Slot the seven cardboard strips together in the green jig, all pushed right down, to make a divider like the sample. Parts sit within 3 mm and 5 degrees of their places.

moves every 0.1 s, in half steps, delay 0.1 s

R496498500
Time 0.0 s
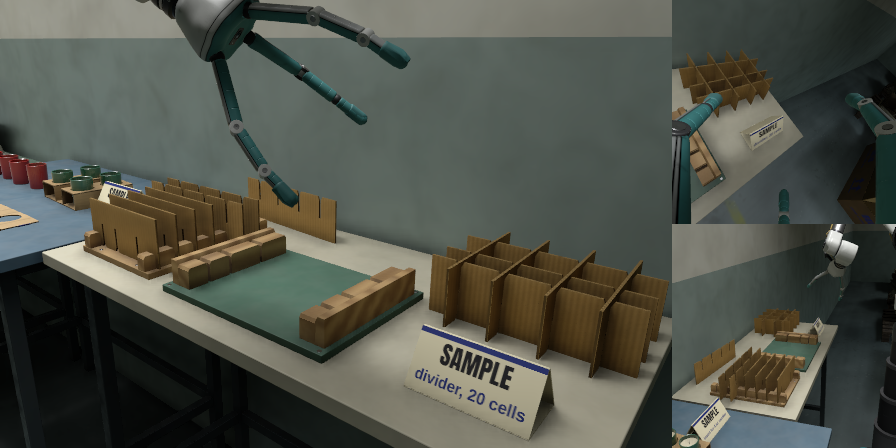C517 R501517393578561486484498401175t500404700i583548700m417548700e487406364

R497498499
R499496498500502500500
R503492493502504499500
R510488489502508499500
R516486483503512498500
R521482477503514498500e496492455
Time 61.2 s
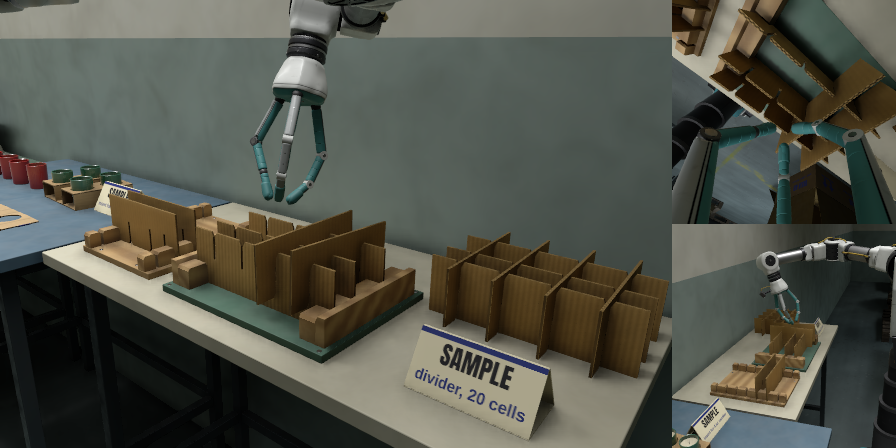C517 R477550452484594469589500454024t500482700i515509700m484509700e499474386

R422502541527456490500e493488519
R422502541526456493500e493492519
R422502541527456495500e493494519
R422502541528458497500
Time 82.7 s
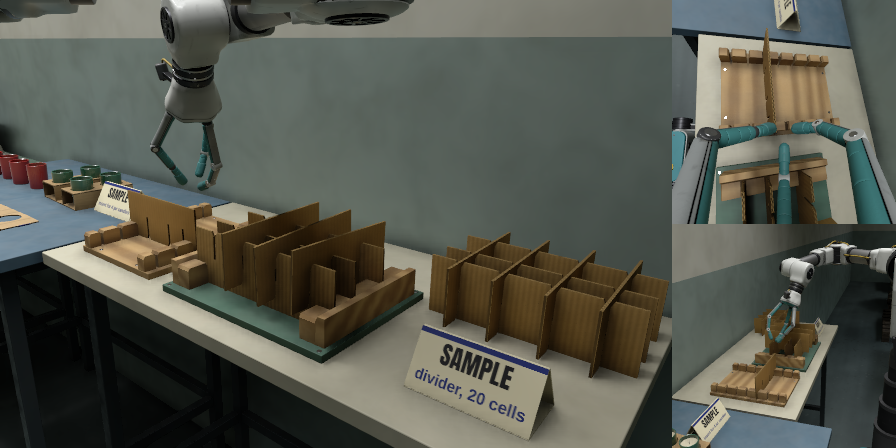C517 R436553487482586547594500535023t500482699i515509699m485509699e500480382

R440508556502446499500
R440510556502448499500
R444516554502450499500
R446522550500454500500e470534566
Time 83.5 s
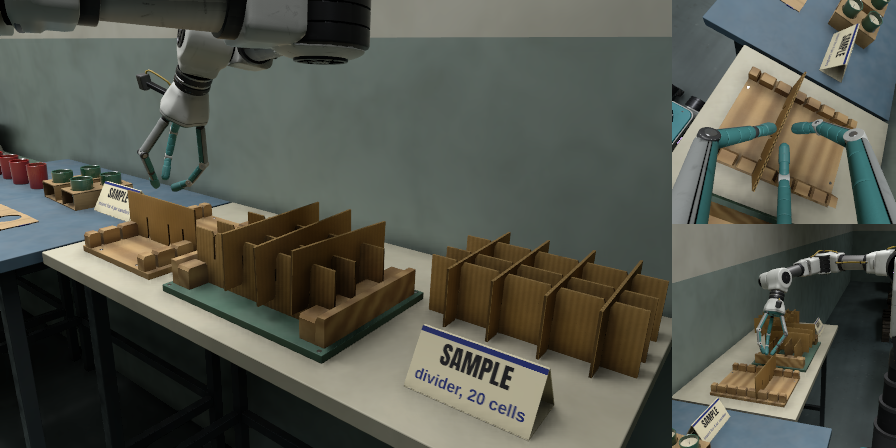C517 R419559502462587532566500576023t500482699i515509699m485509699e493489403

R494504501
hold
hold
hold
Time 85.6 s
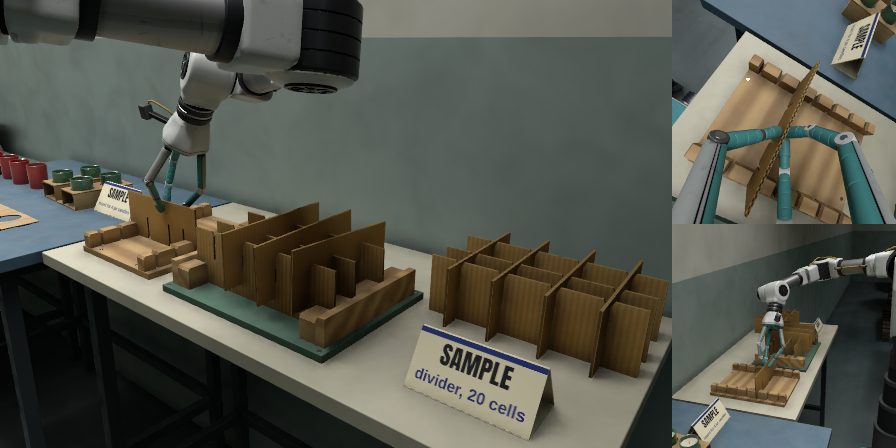C517 R419570503461587531563501577002t500492699i505505699m495505698e491496404

R497480499i476483486m522483487
R497458499t500523490i477482486
R498426501t500522491i477482487
R497398499
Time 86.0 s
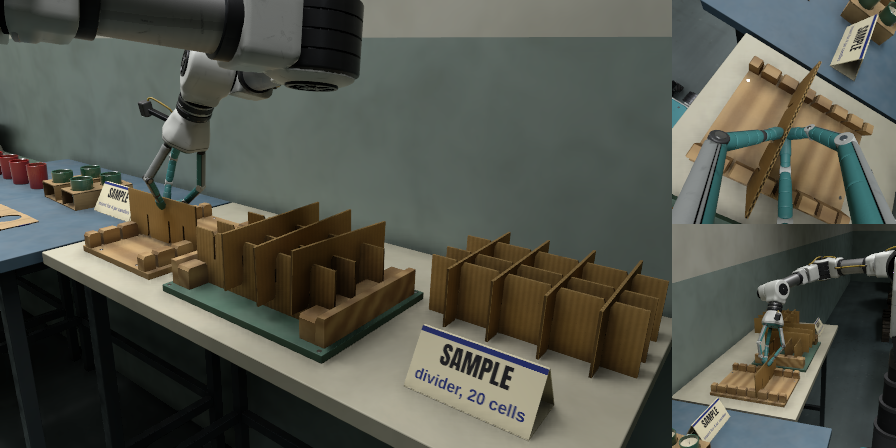C517 R419568503461587531563501577000t500493698i504504698m496504698e491495404

R503378493500506500500e512430488
R509370488500514500500e515420479
R520390476500528500500i478481487m521482488e521426461
R526418465500538500500
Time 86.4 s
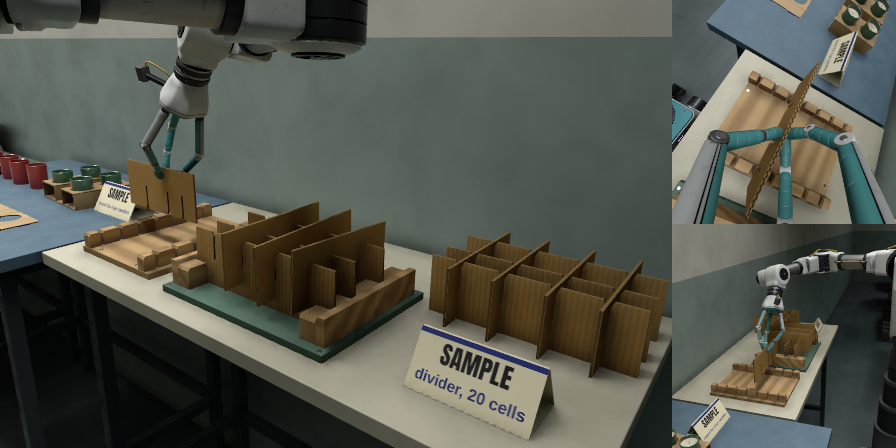C517 R420552503462587532565500576000t500493698i504504698m496504698e493485403

R533450458500546500500
R537472456500548500500
R538488455500550500500
R539496457499550498500
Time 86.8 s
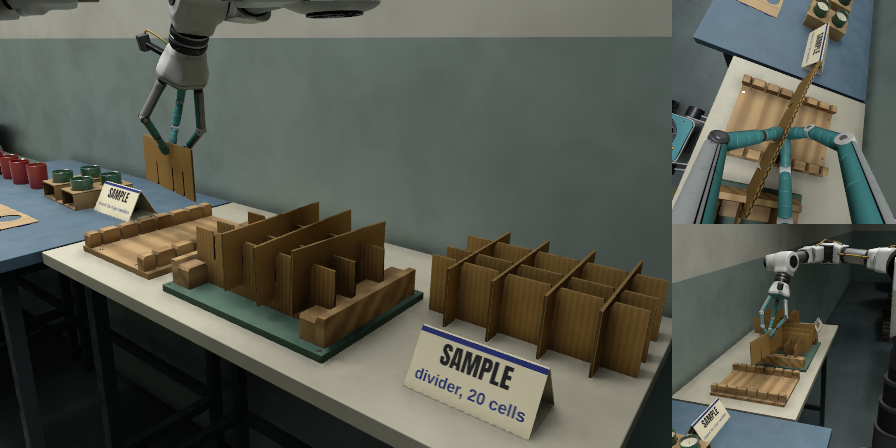C517 R424542498469587539578500563000t500493698i504504698m496504698e496477395

R538498458499550498500i479480487m520481488
R537500456499550498500
R538500458500552500500
R538502458500552500500
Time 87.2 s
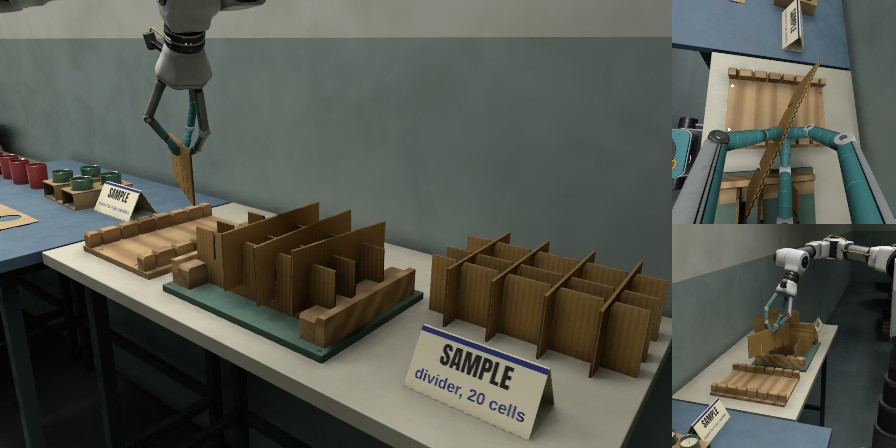C517 R432541491482587546593500537000t500493699i505504698m496504698e498472388

R538500458500552500500
R538500458499552498500e504474469
R538500458499550498500e504478472
R536500459499550498500e503476475
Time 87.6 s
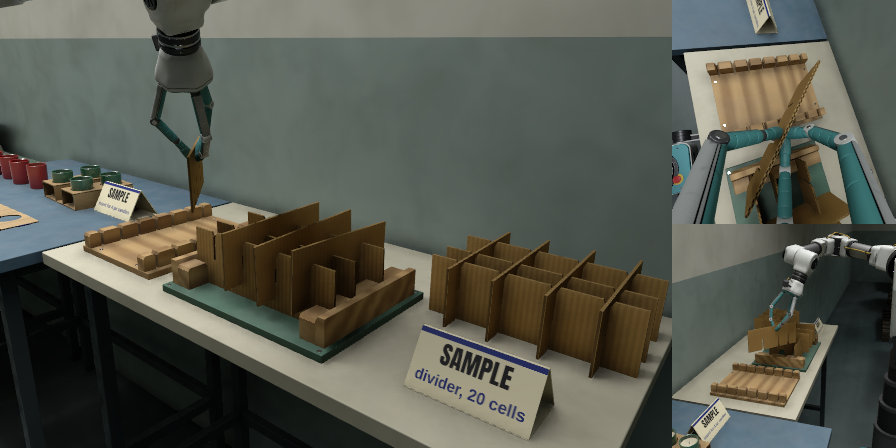C517 R439542485495587549599500510000t500493699i505504698m496504698e499469382

R536502459500552500500
R537502461500552500500t501523490i480480487m519481488
R537500461500552500500
R537500461499552498500
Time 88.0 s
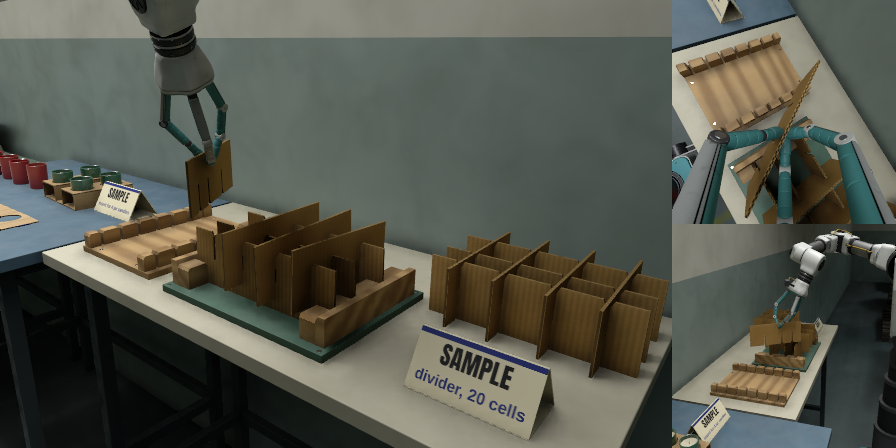C517 R446543479508587549599500484000t500493699i505504698m496504698e500465379

R537500461499550498500
R538500462499550498500t501524490i480480487m518481489
R536500464499548498500
R533500466500546500500
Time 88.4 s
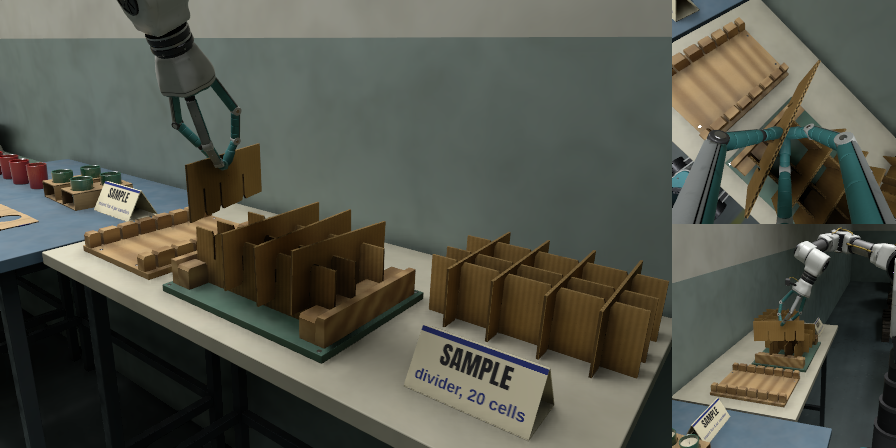C517 R452543473519587545592500461000t500493699i505503698m496504698e499464378

R527500472500538500500
R520500478500528500500
hold
R503500493499508498500t501524490i481479487m517481489
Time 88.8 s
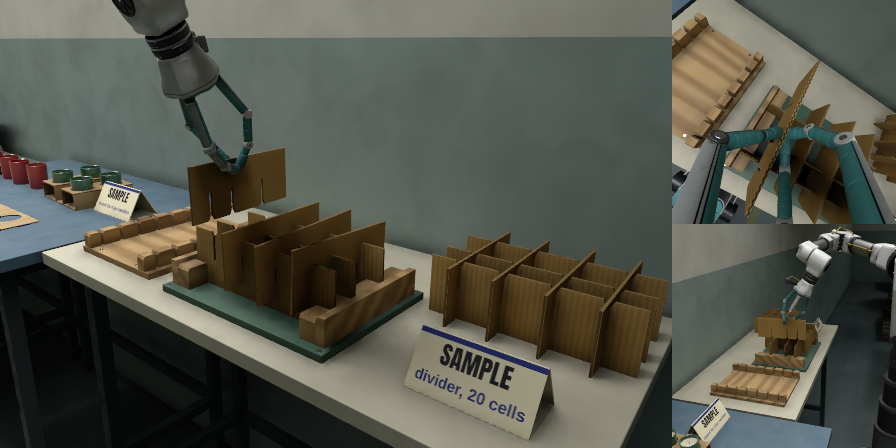C517 R459543467530587539580500440000t500493699i505503698m496504698e499464378

R499498498
hold
hold
Rt501524490m516481490
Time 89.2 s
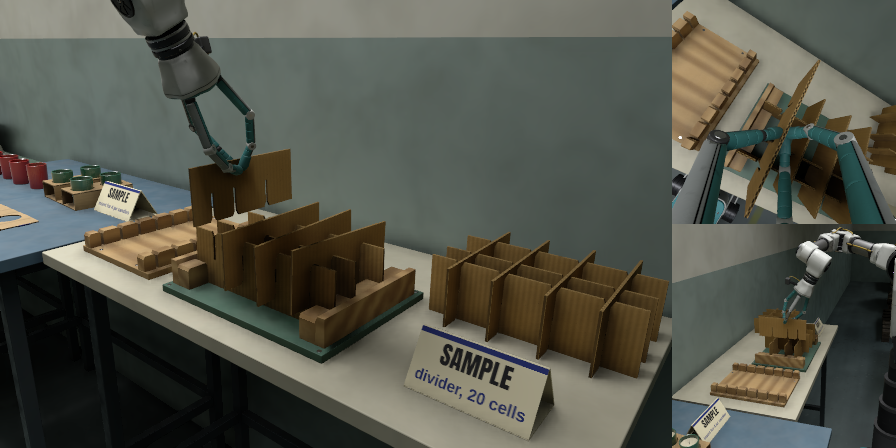C517 R460543467531587538577500437000t500493699i505503698m496503698e499464379

R497500499
R497512499501502502500
R499526498502502503500e506516487
R499538498e507522489
R499544498502502503500t501524490m515481490e504522495
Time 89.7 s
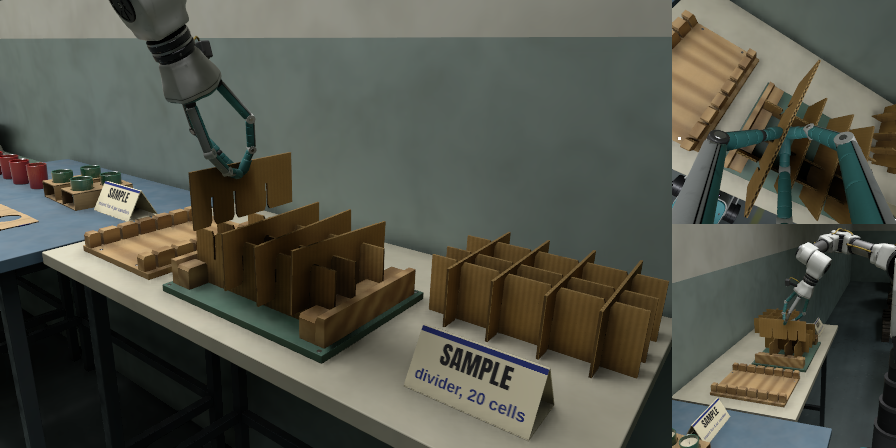C517 R460546467531587538577501436000t500492699i505503698m496503698e499465379

R497554499
R497562499
R497562499t501524490i482478488m514481490
R496556498
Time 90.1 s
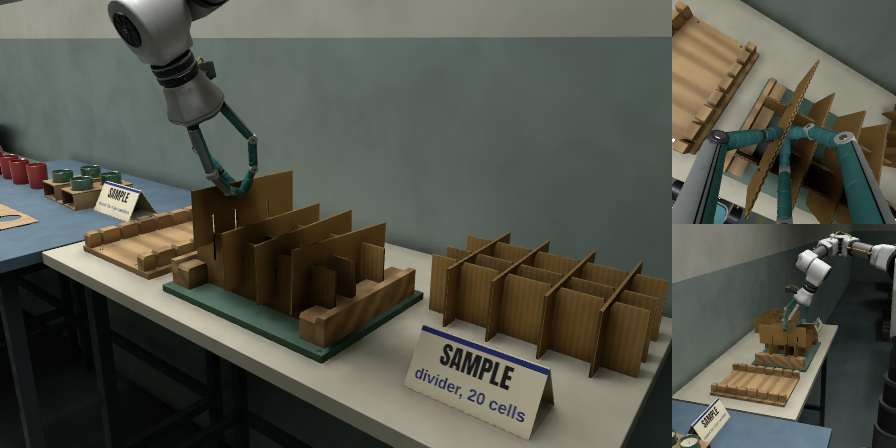C517 R460554467530587539576502436000t500492699i505503698m496503698e500468379

R497550499
R497546499
R496540498t501525489m513481491
R497536499t501525489m512481491
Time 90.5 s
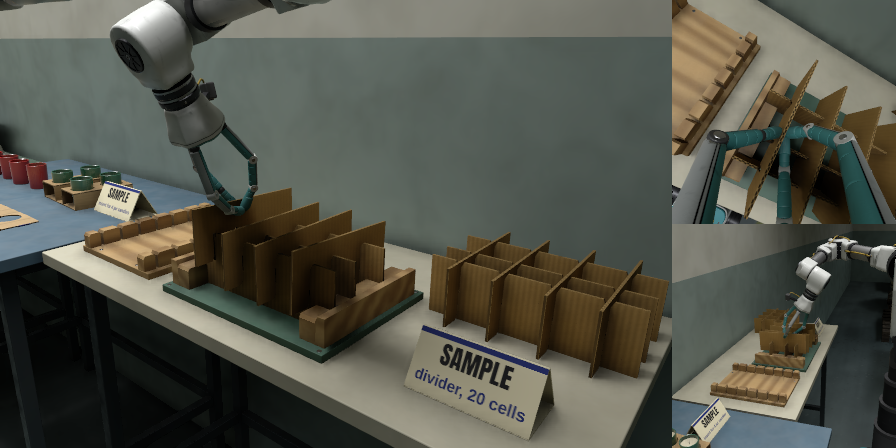C517 R460561466530587539577502436000t500492699i505502698m496503697e500473380

R497526499t501525489i482479488
R495520496t501525490m511481492
Rt501525489
Rt501526489
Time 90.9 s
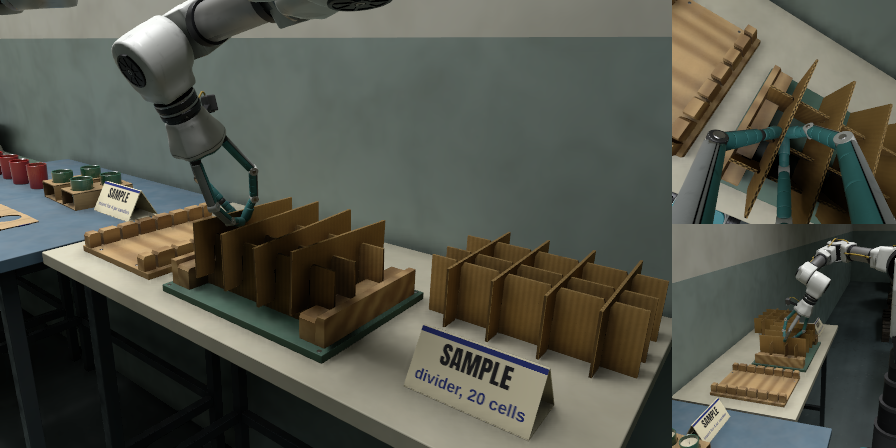C517 R460565466530587539576502436000t500491699i505502698m496502697e500476381

Rt501526489
Rt501526489
Rt501519493i486486492m510489495
R497498499t500507498i495494498m503495499
R499498498t500499500i501500500m499500500
R499496498t500499500i501500500m499500500
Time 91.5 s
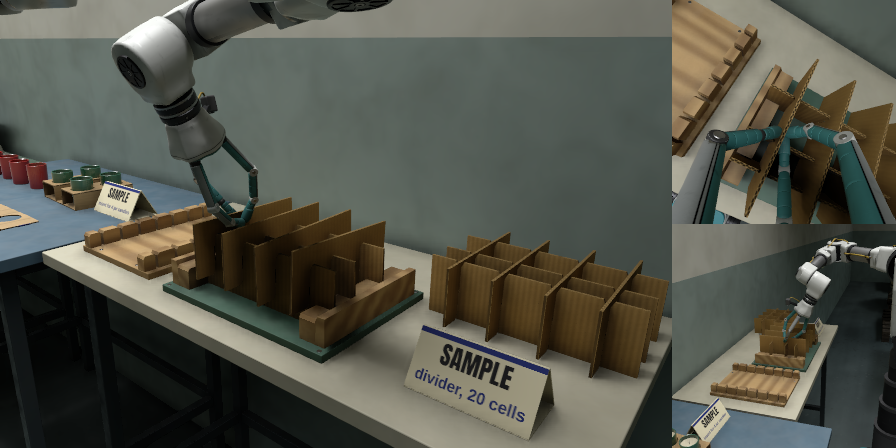C517 R460565466530587539577502436000t500491699i505502698m496503698e500476381

R499496498t500499500i501501500m498501500
R499494498t500499499i502501499m497501500
R499490498t500495499i505503500m492504500
R499476498t500492500i507504501m489506501
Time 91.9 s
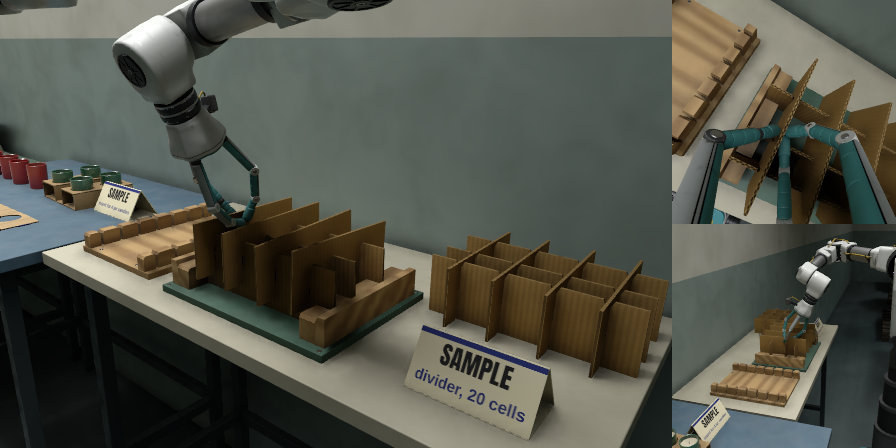C517 R460565466530587539577502436005t500488699i507504698m495504698e501476380

R500462500497500499500i507504502m488507502
R501454502488500496500t500498501i504503501m493504502e495464510
R502456503477500493500i502502500m499500501e488458533
R501466506464500492500i501501500
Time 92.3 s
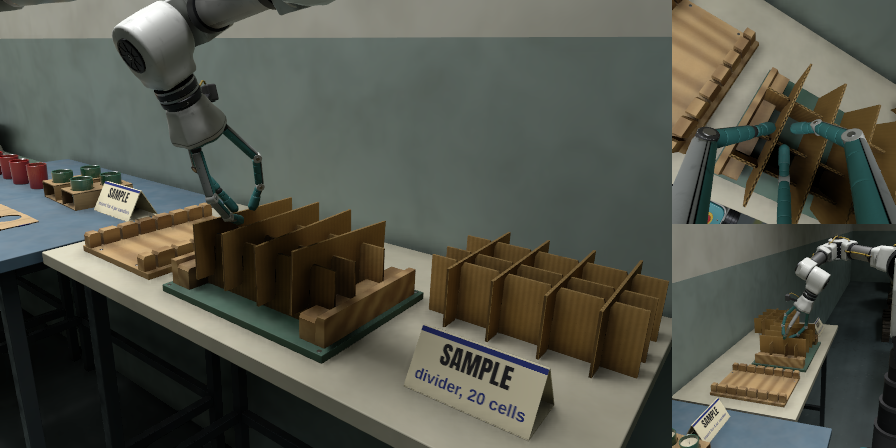C517 R461560466531588536577500436025t500481700i515508699m482511700e500473380

R501476506457502491500
R501484506453504489500
R503488505453506489500
R503492505452506487500
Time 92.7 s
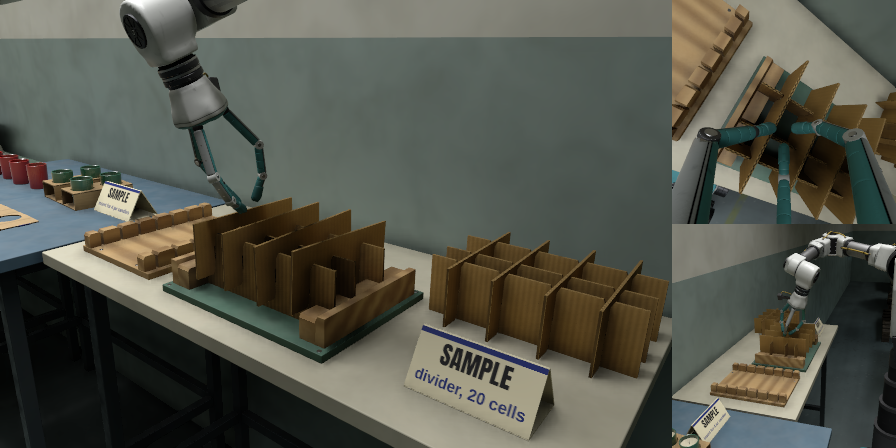C517 R462557465535592516575482437024t500481700i515509699m484509700e497467391

R503494505452508487500
R503496505452510487500
R504498507452512487500
R504498507455512488500e443494587
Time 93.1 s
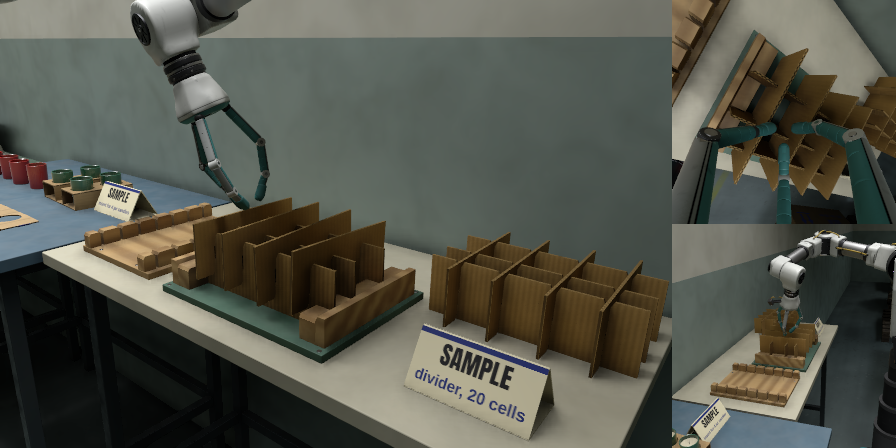C517 R463556464541591494572464440024t500481700i516509699m484509700e490466405

R503500505457512487500e438482583
R503498505462512488500e441478572
R502502503470510490500e448486560
R501514502481508493500e461490543
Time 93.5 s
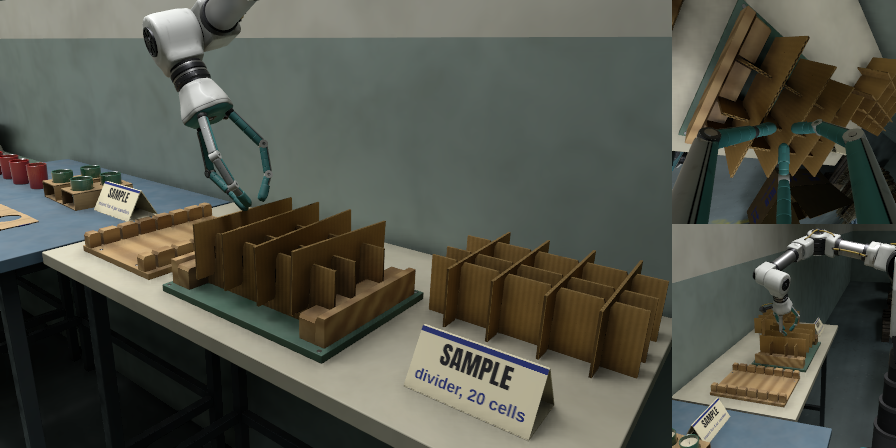C517 R465556464545583468565445447024t500481700i516509699m484509700e481464418

R502530499491504496500e478502525
R501540497
R501546497
R501546497
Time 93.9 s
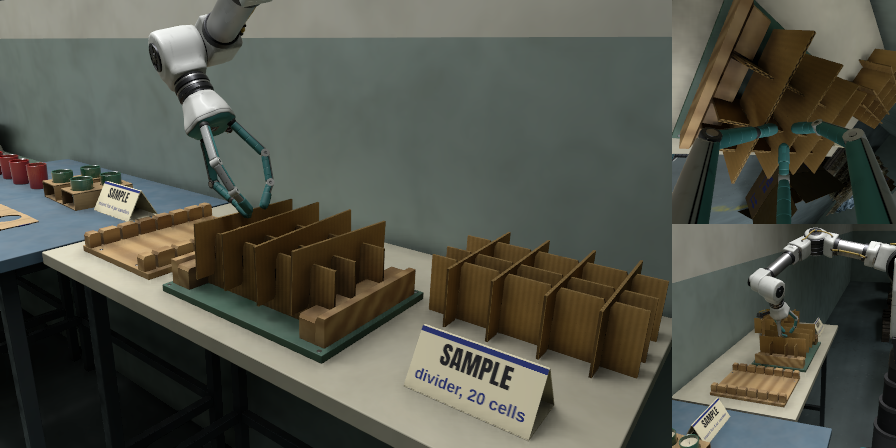C517 R465560463546580462562440449021t500485699i516509699m484509700e476463423

R499544498t500495501
R499534498
R499518498t500493502
R502472496t500492502
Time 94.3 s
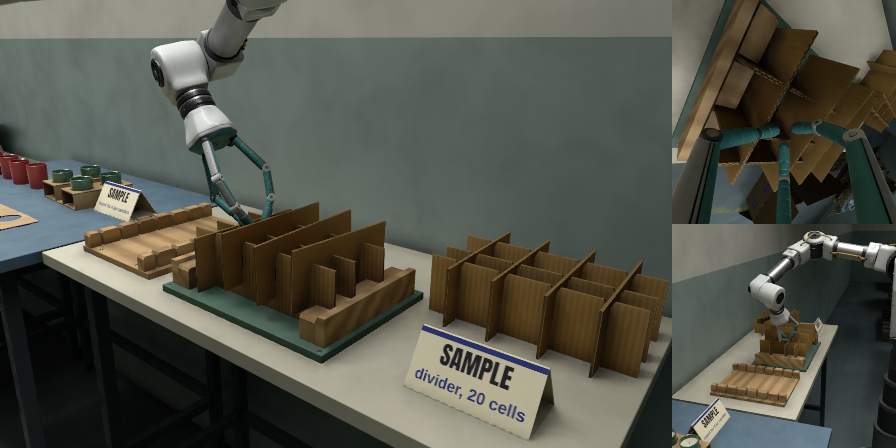C517 R466566463546580462562441449020t500488697i516509699m484509700e476467424

R512434488t500489503
R537422468t500490503
R557432448t500499500
R566464443t500504499
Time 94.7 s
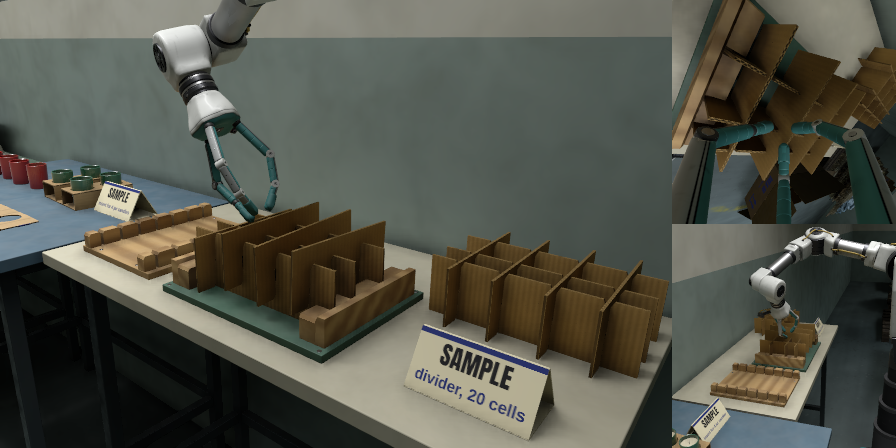C517 R469558461546580462562441449027t500477701i516509699m484509700e478463421

R558492450
R537520468
R517536482t500501500
R506544491
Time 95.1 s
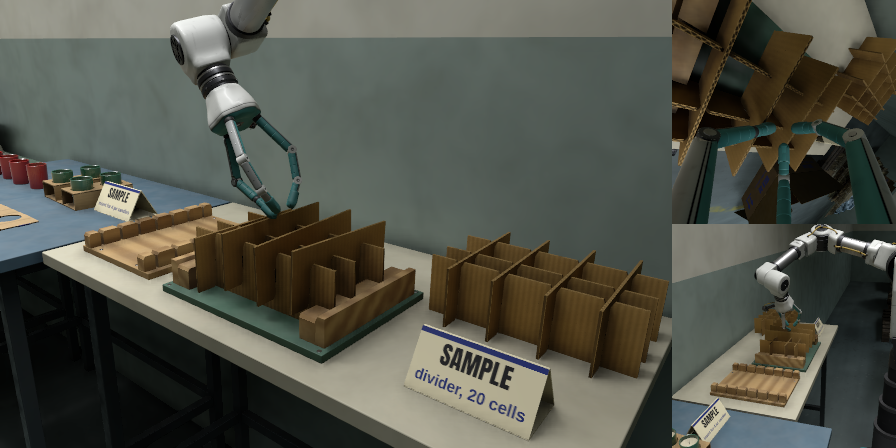C517 R477557454546581463562441449024t500481700i516509699m484509700e484460412

R501546497
R499544498
R499542498t500496501
R499534498t500494501
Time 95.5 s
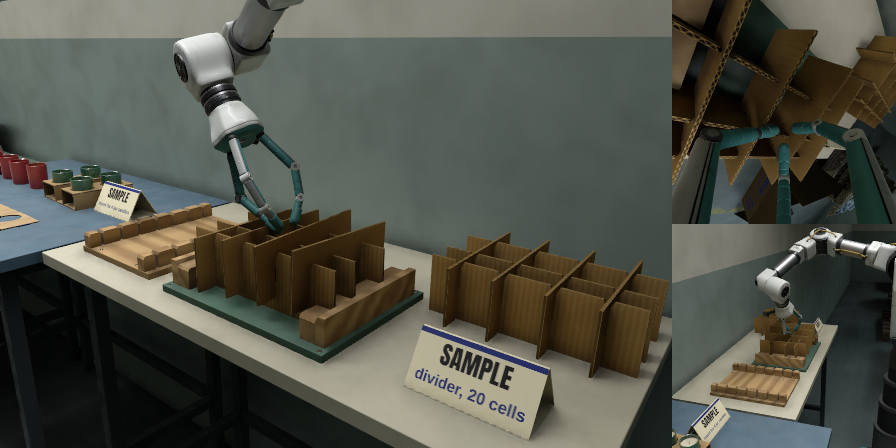C517 R478563453546580462562441449021t500486698i516509699m484509700e485463412

R499516498t500493502
R502472496t500492502
R513436487t500489503e506458475
R538424467t500490503
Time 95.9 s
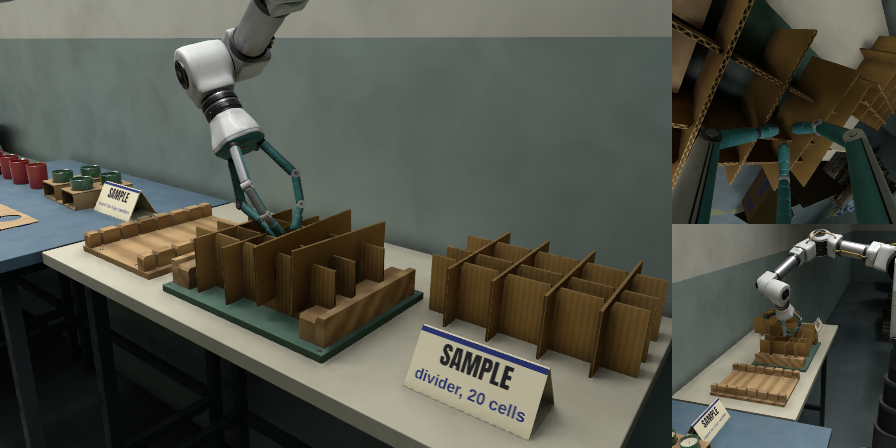C517 R478565453546580462562441449021t500486698i516509699m484509700e485465412

R563432447t500500501
R570464438t500504499
R563494447
R539518464
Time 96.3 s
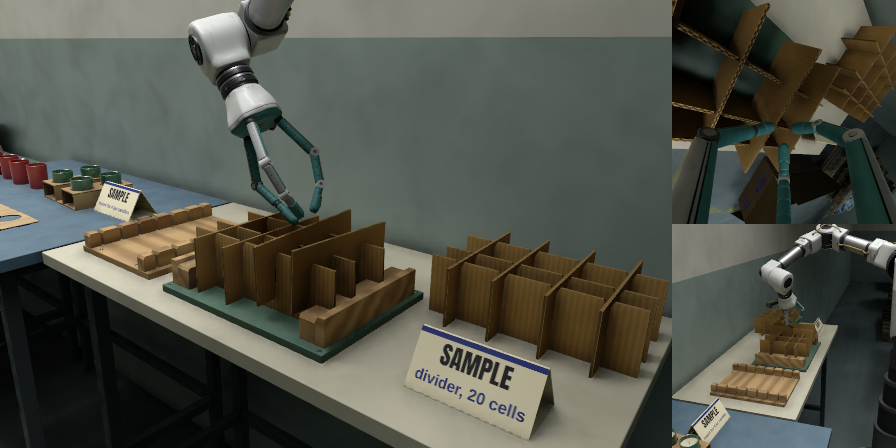C517 R488555445546581463562441449025t500480700i516509699m484509700e489458403

R519534481t500501500
R507542493e511538498
R501544497
R499544498
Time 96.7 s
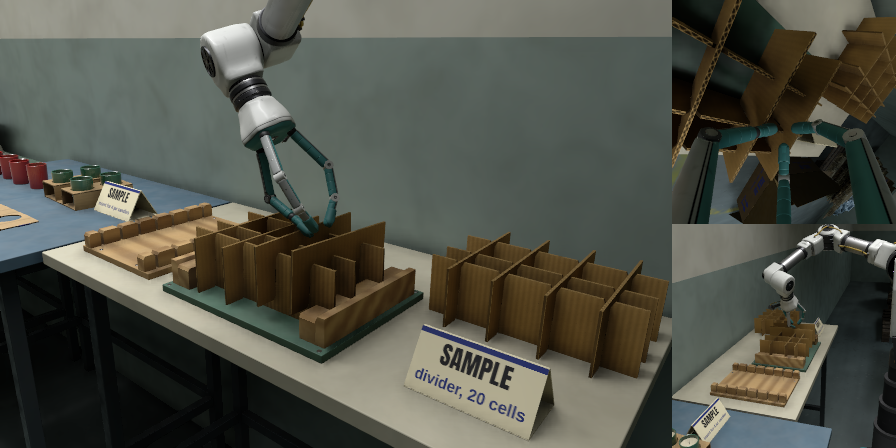C517 R492560442546580462562441449022t500485699i516509699m484509700e492460398

R499542498t500495501
R499532498t500493502
R499514498t500492502
R502470496t500491502
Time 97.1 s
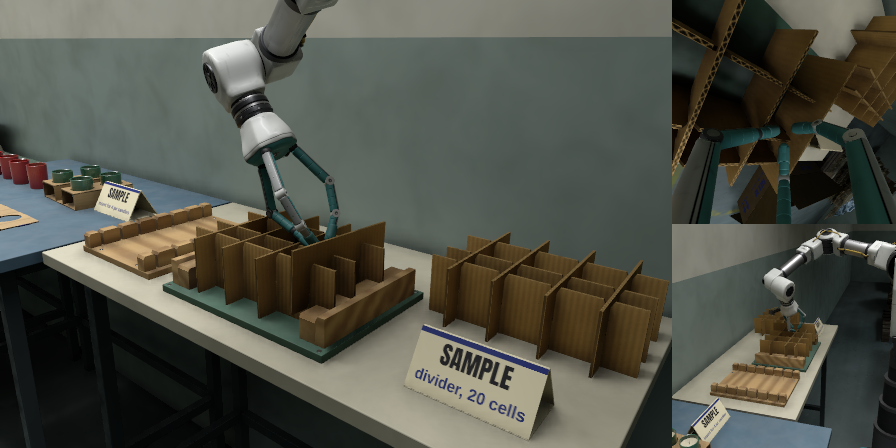C517 R492565442546580462562441449020t500487698i516509699m484509700e493464399

R512434488t500489503
R536420471t500490502
R558432450t500499500
R565464441t500504499
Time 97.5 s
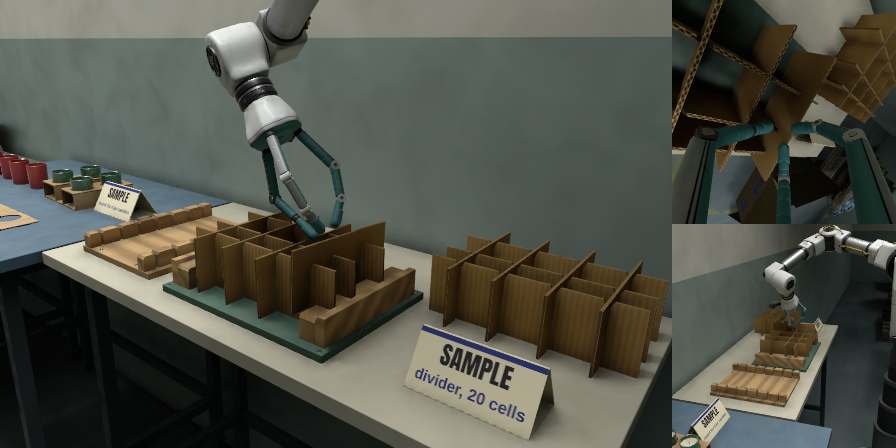C517 R495558440546580463562441449027t500476700i516509699m484509700e494461395

R560494449
R538518467
R520534483t500501500
R506542491
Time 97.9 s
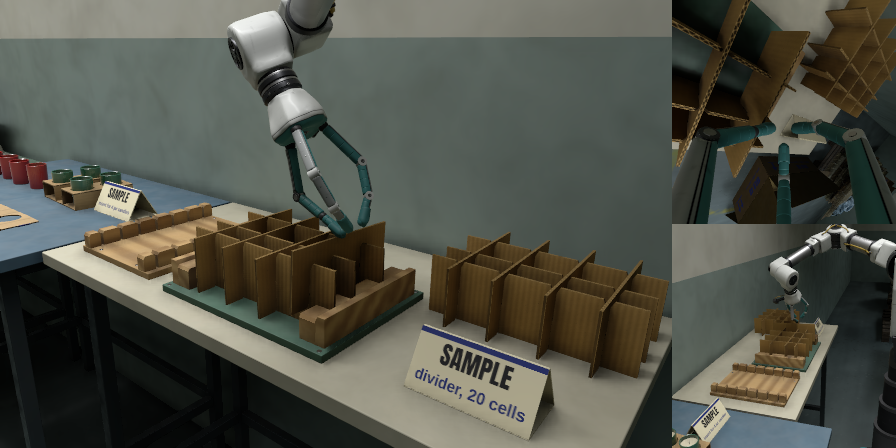C517 R504557432546581463562441449024t500481699i516509699m484509700e497459384

R502546496
R498544497
R499542498
R497532499t500493502
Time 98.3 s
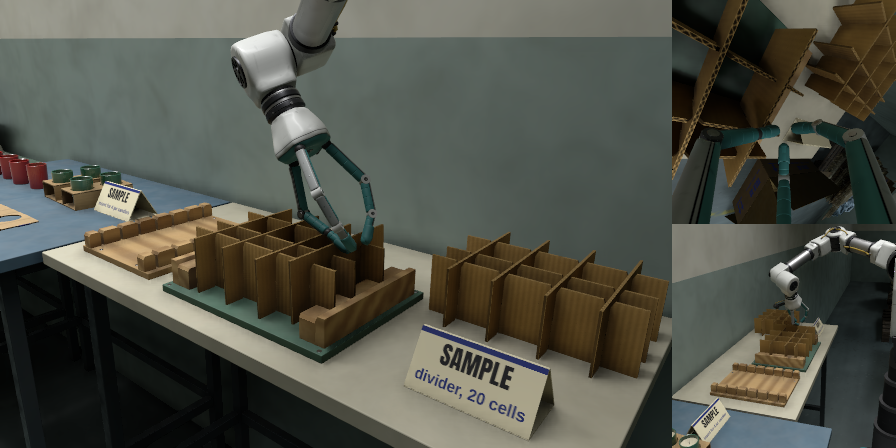C517 R505563431546580462562441449020t500487698i516509699m484509700e498462385

Rt500491502
Rt500490503
Rt500488503
Rt500487504
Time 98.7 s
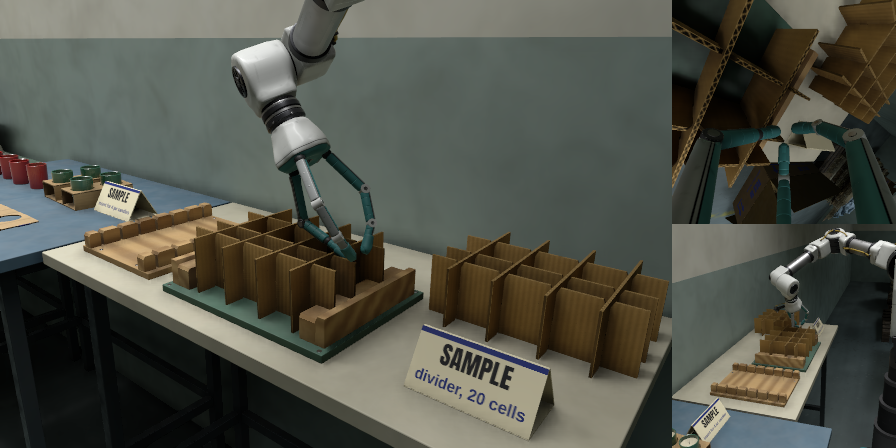C517 R505566431546581463562441449019t500488697i516509699m484509700e498464385

Rt500486504
R498502501t500482504i502501500m498501500e497496507
R498488501t500475503i507504500m494504500e497488502
R497470502t500466503i512507500m489507500e496480498
R492438502502498499500t500461501i514508500m486508500
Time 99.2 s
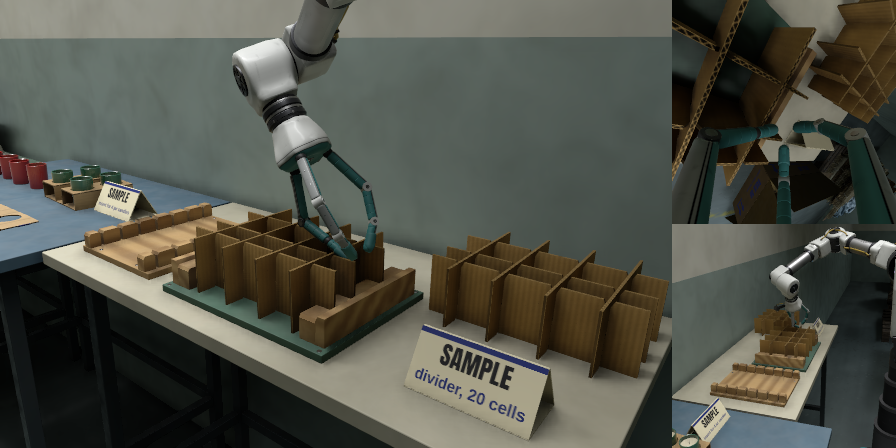C517 R505565431546580462562441449030t500482698i520511699m480511700e498463385

R483408506506496501500t500461500i515509500m485508500
R468392506517492504500i510506500
R453390508529488508500t500476500
R445402506537486510500t500497500
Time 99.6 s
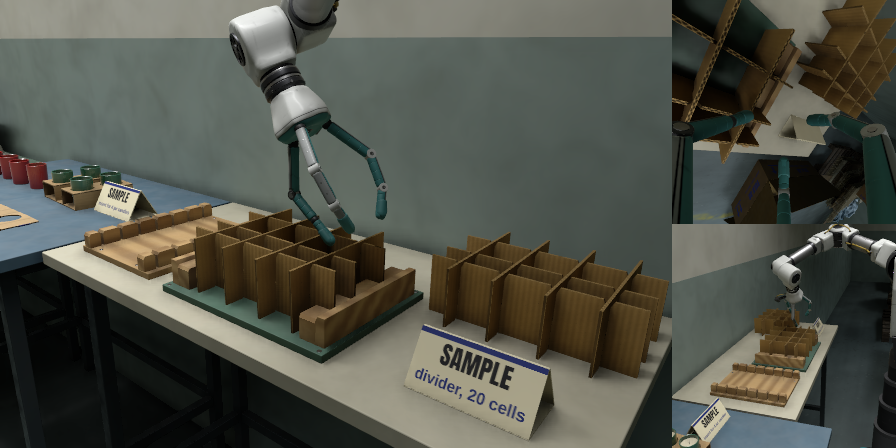C517 R505555431546582465563442448076t500448699i535520699m465520700e497457381

R446422500542486511500t500513501
R448442499545488512500t500516500
R448450499545488512500t500512500
R448456499547490511500
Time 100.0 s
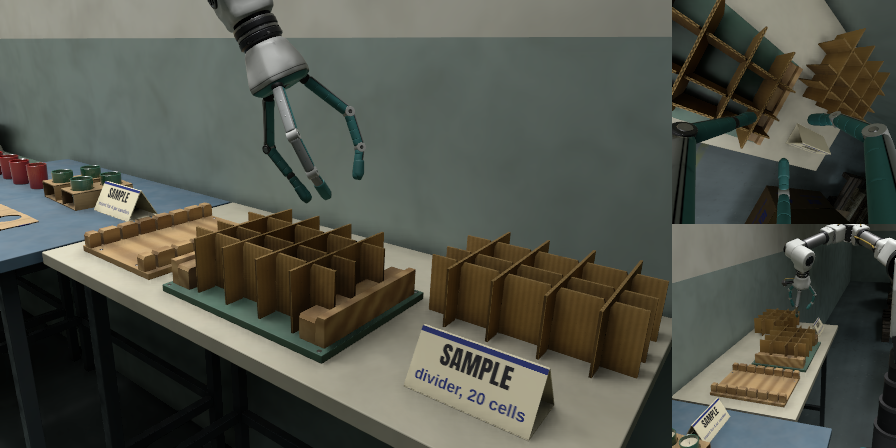C517 R496542434543590489571459442074t500454699i536521699m464521700e498452365

R446458500547490511500
R446460500547492511500
R447460502547492511500
R449464501544494510500
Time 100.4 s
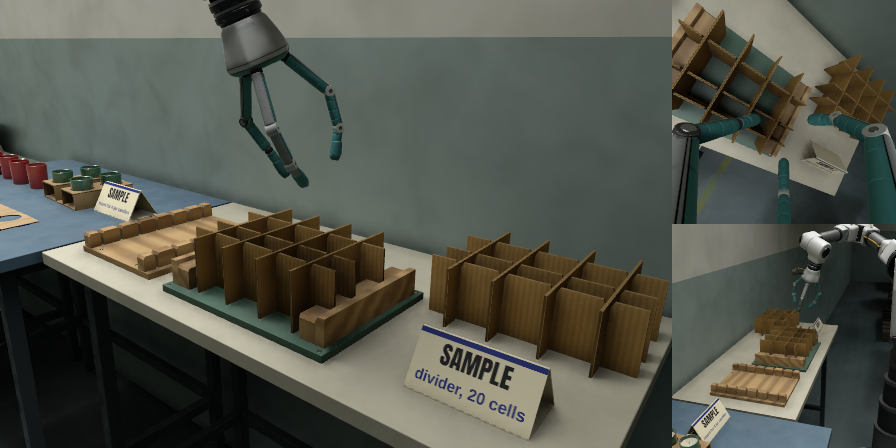C517 R488536435537592514576479438072t500458699i536521699m464521700e498454348

R453468501541496510500e486532405
R461474501533498508500
R471480502525500506500
R479486501517500504500
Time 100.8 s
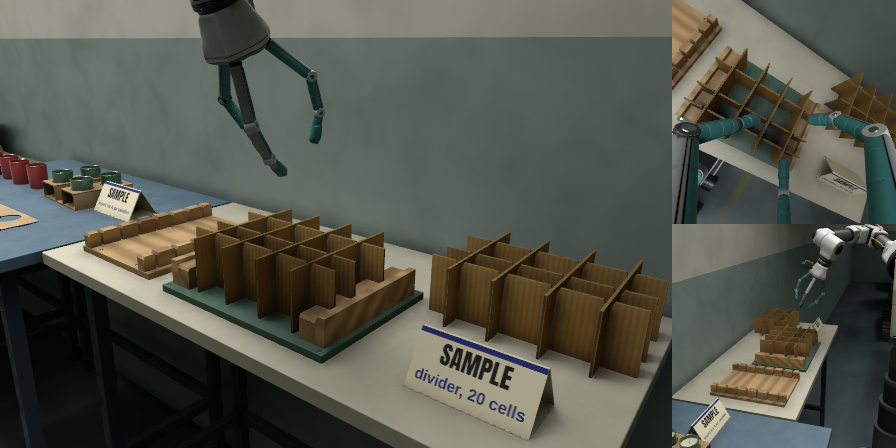C517 R481531437533588534578496437072t500458699i536521699m464521700e497458335

hold
hold
hold
hold
